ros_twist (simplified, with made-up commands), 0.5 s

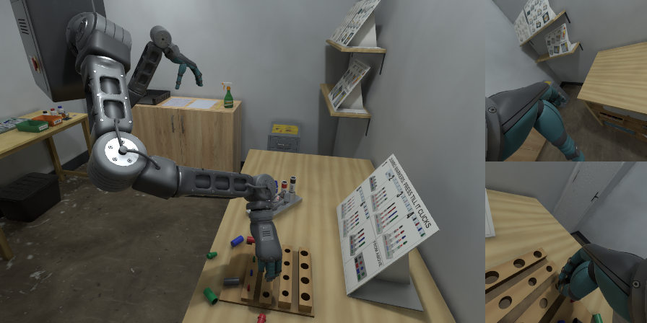R 222 -677 81, 0 0 -100, -51 -86 0, 7, tips 15 35 124, 24 56 125, 6 58 125, -10 41 59. L 454 69 420, 0 0 -100, -100 0 0, 96, tips 15 12 123, 21 -106 124, 4 -106 125, -13 -107 122. Camera -189 -1026 669, 59 67 -44, 76 -65 2

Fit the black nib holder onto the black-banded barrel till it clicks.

right_twist: {linear: {x: 0.190, y: 0.119, z: 0.077}, angular: {x: -0.03, y: 0.00, z: 0.82}}
right_gripper: {position: 0.000}
right_thumb: {thumb_x: 0.000, thumb_y: 0.000, thumb_z: 0.000}
right_index: {index_x: 0.000, index_y: 0.002, index_z: 0.001}
right_middle: {middle_x: 0.000, middle_y: 0.000, middle_z: 0.000}
right_ring: {ring_x: 0.000, ring_y: 0.002, ring_z: -0.004}
left_twist: {linear: {x: 0.000, y: 0.000, z: 0.000}, angular: {x: 0.00, y: 0.00, z: 0.00}}
left_gripper: {position: 0.096}
left_thumb: {thumb_x: 0.000, thumb_y: 0.000, thumb_z: 0.000}
left_index: {index_x: 0.000, index_y: 0.000, index_z: 0.000}
left_middle: {middle_x: 0.000, middle_y: 0.000, middle_z: 0.000}
left_ring: {ring_x: 0.000, ring_y: 0.000, ring_z: 0.000}
